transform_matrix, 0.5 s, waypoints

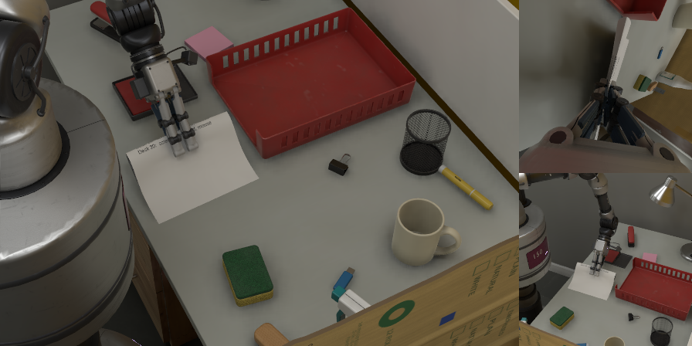R 343 169 58, 4 -69 -72, 5 -72 69, 2. Camera -35 -841 1255, 30 57 -77, 89 -47 1
matrix: 0.998 0.046 0.036 0.343 0.058 -0.719 -0.692 0.169 -0.006 0.693 -0.721 0.058; gripper: 0.002

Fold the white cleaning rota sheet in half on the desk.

matrix: 0.998 0.040 0.048 0.342 0.062 -0.579 -0.813 0.178 -0.004 0.814 -0.580 0.032; gripper: 0.018
